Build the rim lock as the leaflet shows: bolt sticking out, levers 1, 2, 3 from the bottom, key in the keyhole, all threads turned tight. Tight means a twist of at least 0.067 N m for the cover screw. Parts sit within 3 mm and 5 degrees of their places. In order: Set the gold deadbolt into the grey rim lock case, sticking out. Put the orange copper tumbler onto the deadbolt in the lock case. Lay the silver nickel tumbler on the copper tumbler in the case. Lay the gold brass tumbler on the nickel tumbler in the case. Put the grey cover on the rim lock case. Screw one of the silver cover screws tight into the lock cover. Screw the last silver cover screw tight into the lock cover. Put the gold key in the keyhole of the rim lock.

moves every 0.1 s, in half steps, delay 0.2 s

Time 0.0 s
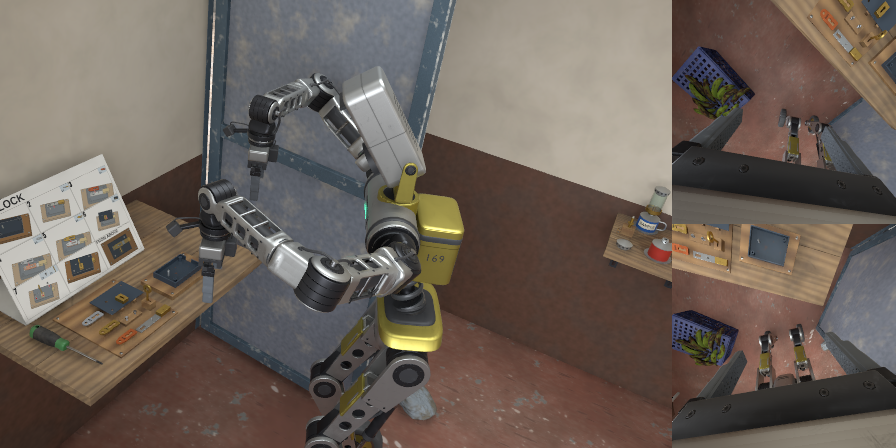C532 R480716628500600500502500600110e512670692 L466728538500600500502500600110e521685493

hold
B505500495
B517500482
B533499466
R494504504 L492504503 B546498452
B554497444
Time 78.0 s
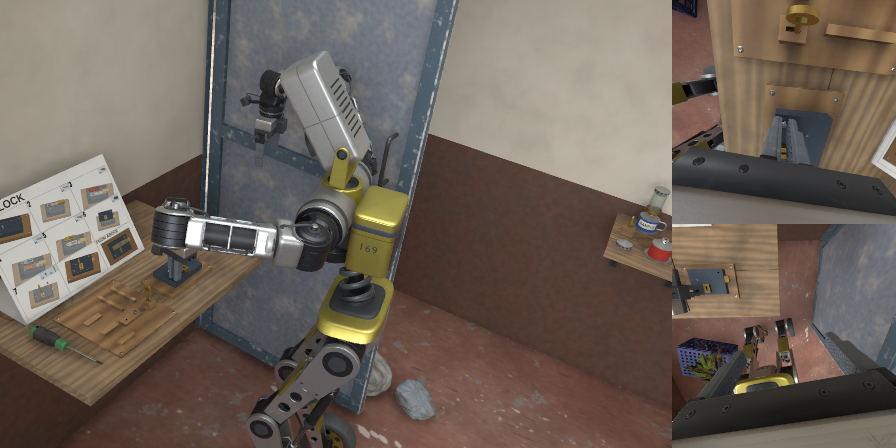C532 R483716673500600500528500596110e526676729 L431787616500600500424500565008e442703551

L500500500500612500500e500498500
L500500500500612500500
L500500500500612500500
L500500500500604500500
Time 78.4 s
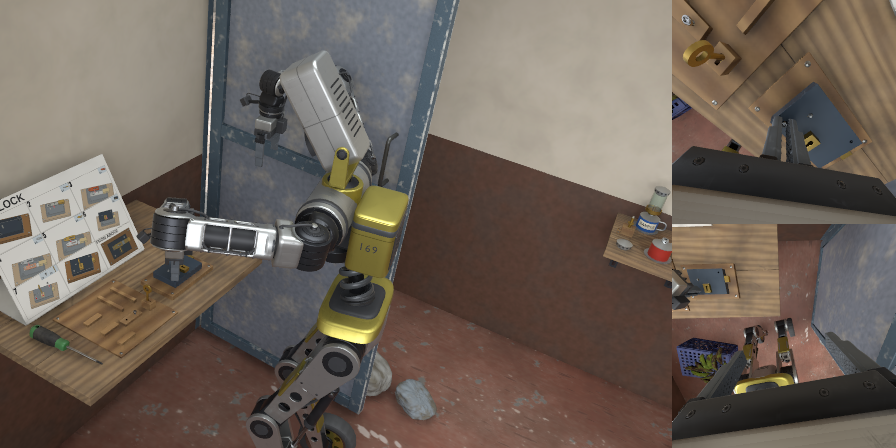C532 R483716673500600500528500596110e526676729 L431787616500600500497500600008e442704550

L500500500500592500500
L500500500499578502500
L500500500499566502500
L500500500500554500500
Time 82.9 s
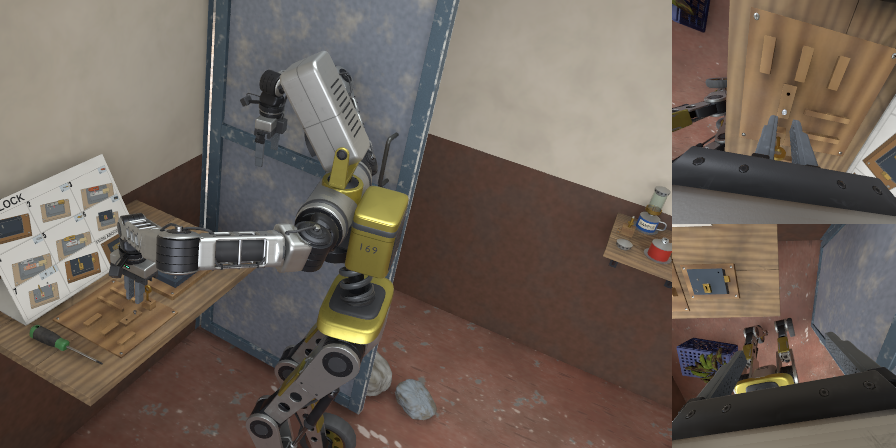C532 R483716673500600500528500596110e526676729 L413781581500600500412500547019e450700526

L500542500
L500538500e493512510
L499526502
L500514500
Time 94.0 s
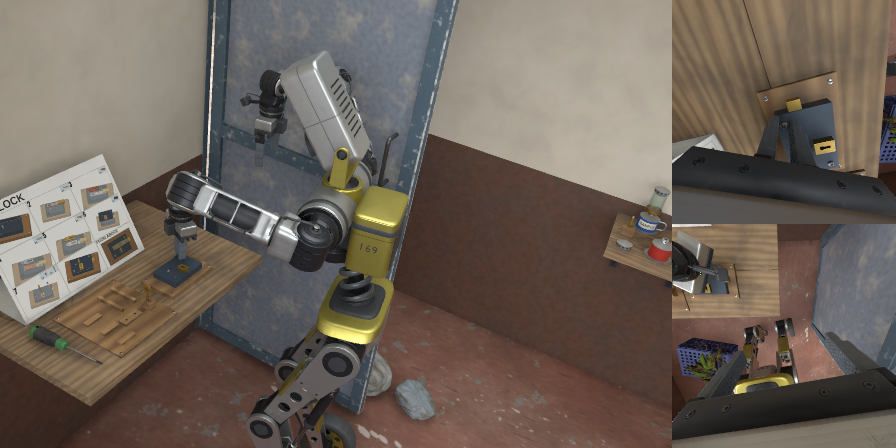C532 R483716673500600500528500596110e526676729 L430787641500600500565500424016e445697580

hold
L500500500500496500500
hold
hold
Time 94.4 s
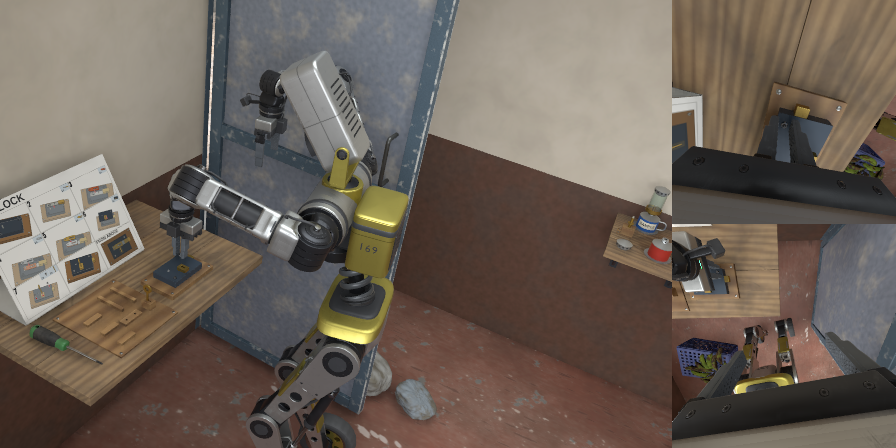C532 R482716673500600500528500596110e526676729 L430787642500600500590500457016e447694582

L500500500500500500484
hold
hold
hold
L500500500500508500500
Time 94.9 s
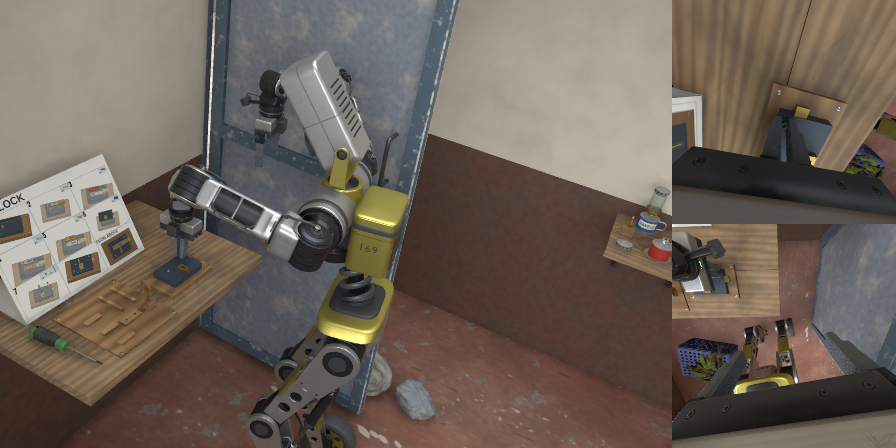C532 R483716673500600500528500596110e526676729 L430787642500600500590500457008e447694582

L500500500500550500500
L500500500500594500500
L500500500500614500500
L500500500500618500500
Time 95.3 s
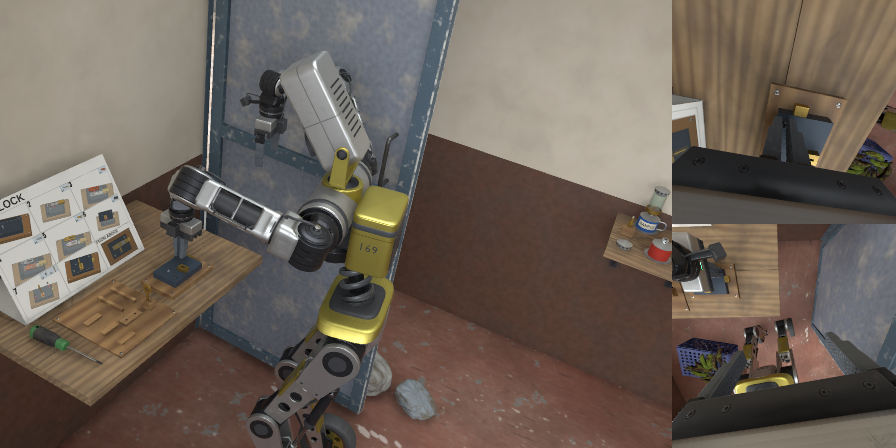C532 R483716673500600500528500596110e526676729 L430787642500600500583500444008e446695582

L500500500500618500500
L500500500500618500500
L500500500500620500500
L500500500500620500500
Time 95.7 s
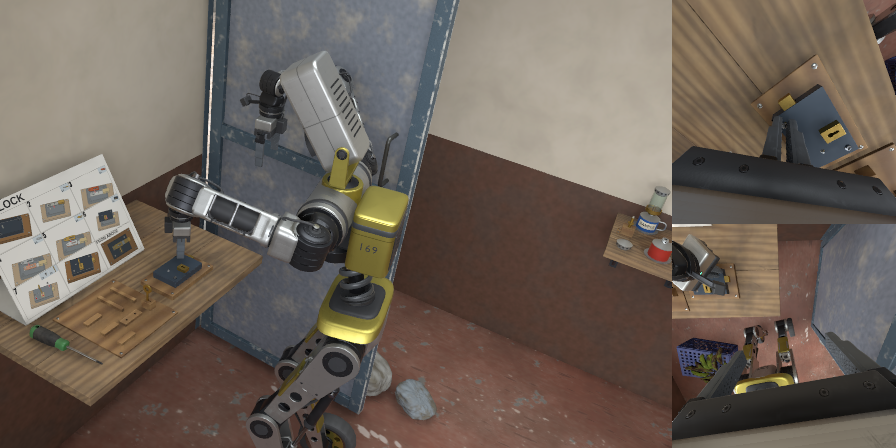C532 R482716673500600500528500596110e526676729 L430787642500600500512500401008e445699579

L500500500500618500500e498508495
L500500500500618500500
L500500500500620500500
L500500500500620500500
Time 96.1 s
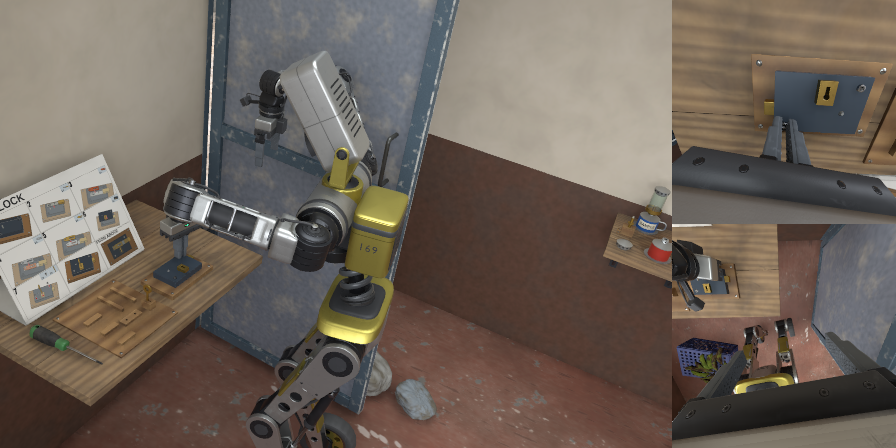C532 R482716673500600500528500596110e526676729 L430787641500600500431500428008e444702577

L500500500500620500500
L500500500500618500500
L500500500500618500500
L500500500500620500500e500504496
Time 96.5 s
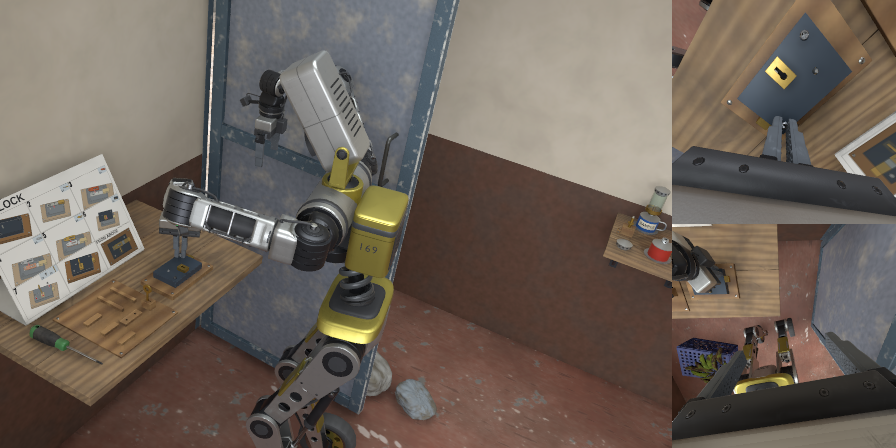C532 R483716673500600500528500596110e526676729 L430787641500600500400500508008e443705576

L500500500500620500500
L500500500500618500500
L500500500500618500500
L500500500500620500500
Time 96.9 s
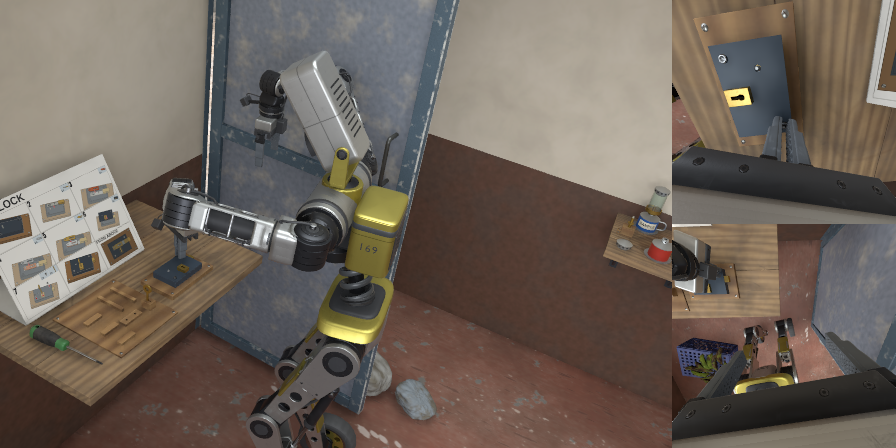C532 R483716673500600500528500596110e526676729 L430787641500600500443500582008e443707576

L500500500500620500500
L500500500500618500500e500502500
L500500500500618500500
L500500500500612500500
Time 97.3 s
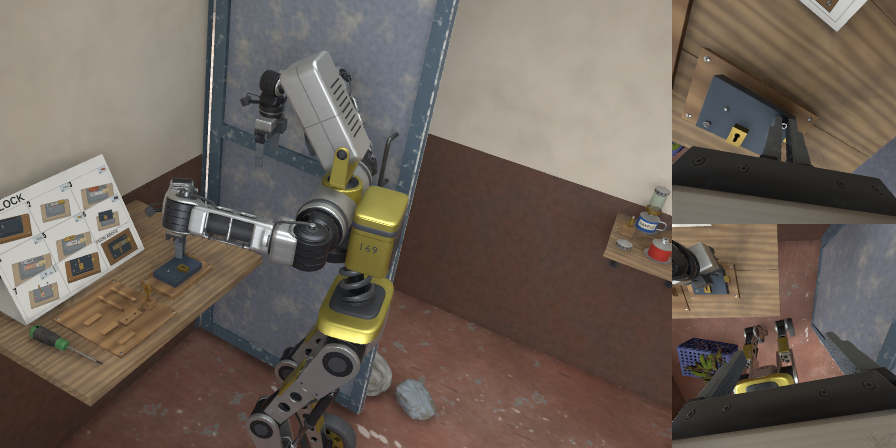C532 R483716673500600500528500596110e526676729 L430787642500600500527500596008e443709575

L500500500500570500500
L500500500500526500500
hold
hold
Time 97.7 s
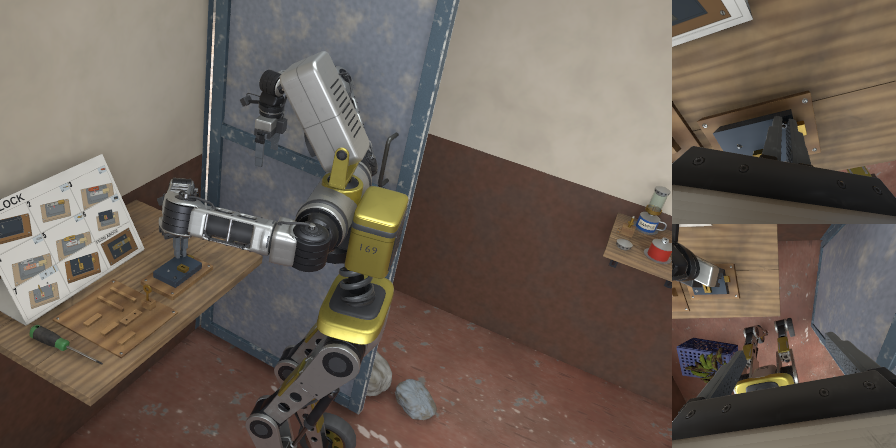C532 R482716673500600500528500596110e526676729 L430787642500600500584500554008e443710574

L500500500500500500510
L500500500500500500508
hold
hold
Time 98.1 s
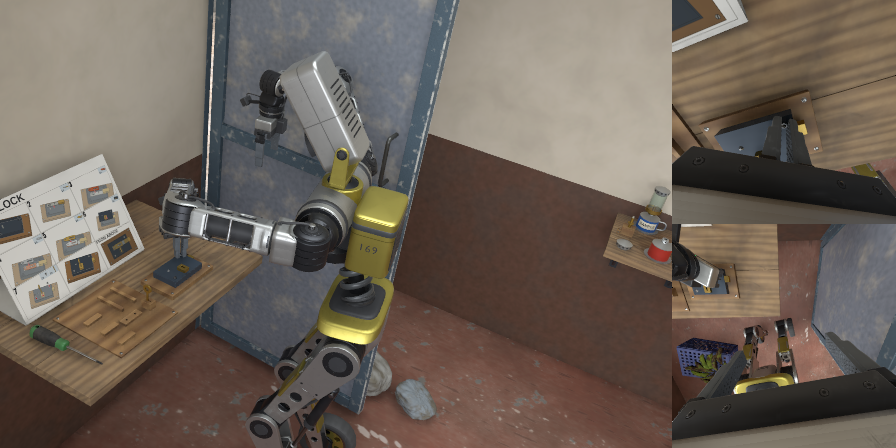C532 R483716673500600500528500596110e526676729 L430787642500600500585500552018e443710574

L500500500500492500500
L500500500500450500500
L500500500500406500500
L500500500500386500500e501490503
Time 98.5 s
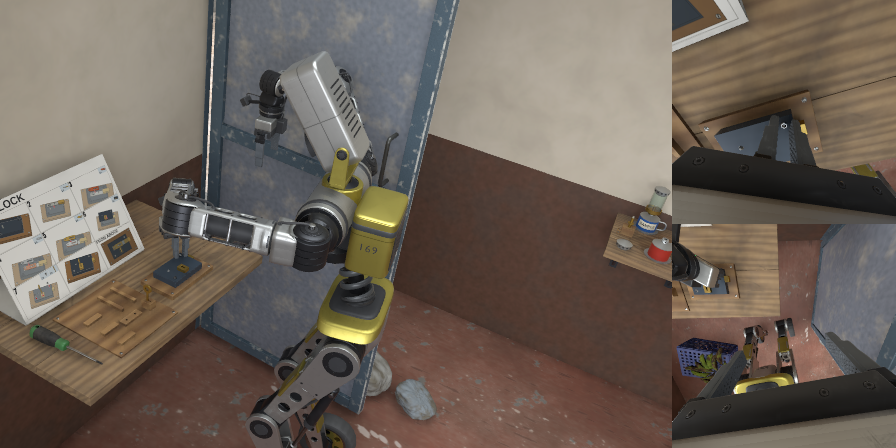C532 R483716673500600500528500596110e526676729 L430787642500600500584500554016e443710574

L500500500500382500500
L500498500500382500500
L500500500500382500500
L500500500500380500500
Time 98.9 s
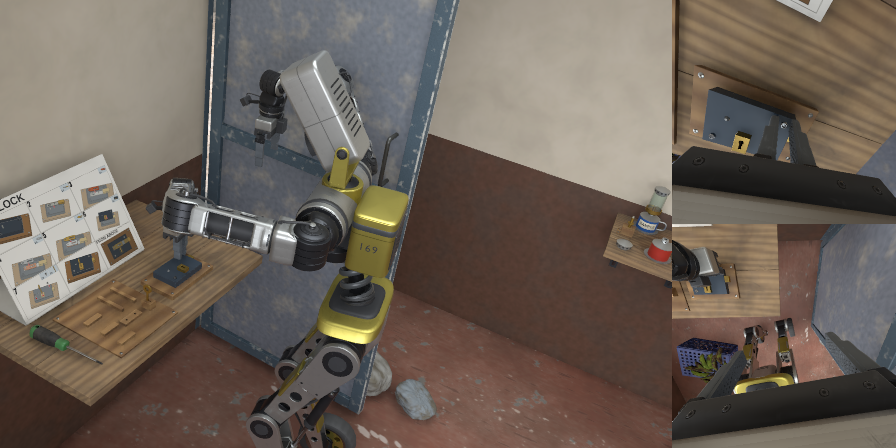C532 R483716673500600500528500596110e526676729 L429787642500600500523500597016e443708575

L500500500500380500500e502486505
L500498500500380500500
L500498500500382500500
L500500500500382500500
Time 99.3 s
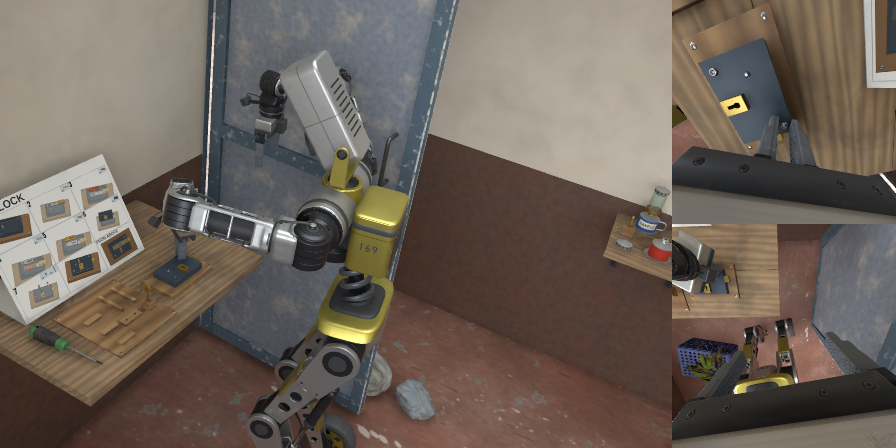C532 R483716673500600500528500596110e526676729 L429787642500600500440500580016e443707576

L500502500500380500500
L500500500500380500500
L500500500500382500500
L500500500500382500500e504480506
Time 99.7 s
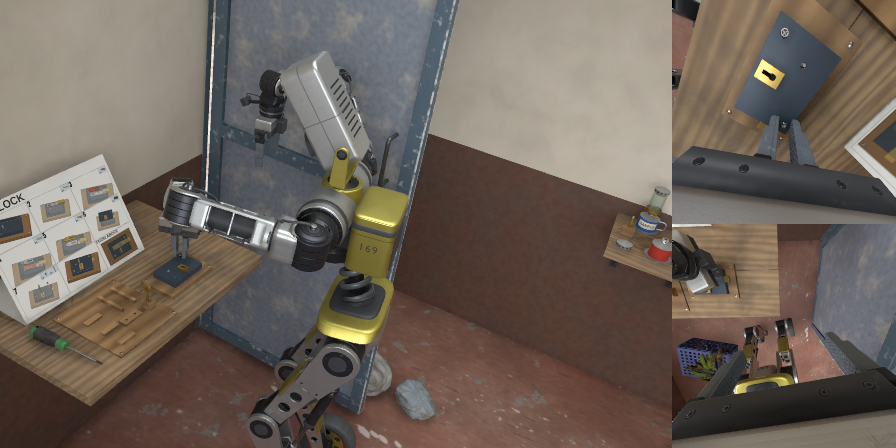C532 R483716673500600500528500596110e526676729 L429787642500600500400500504016e443705576

L500500500500380500500
L500498500499380502500
L500500500500382500500
L500500500500382500500
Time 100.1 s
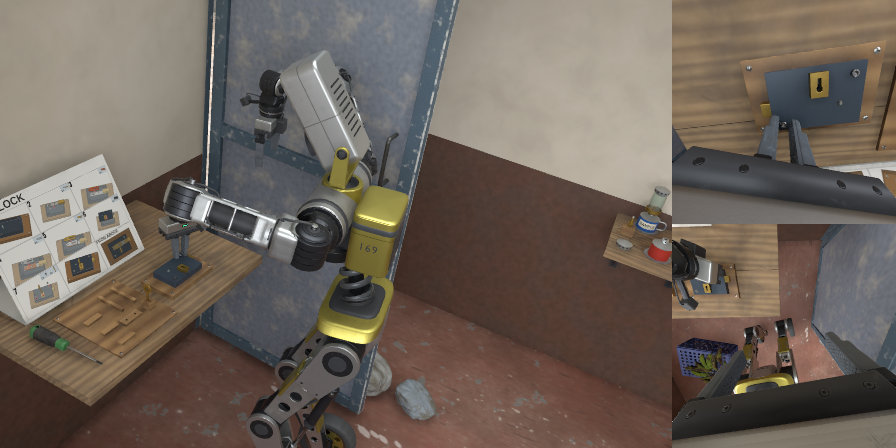C532 R483716673500600500528500596110e526676729 L429787642500600500433500426016e444702578

L502500501500380500500
L500500500500380500500
L500500500500382500500
L500500500500382500500
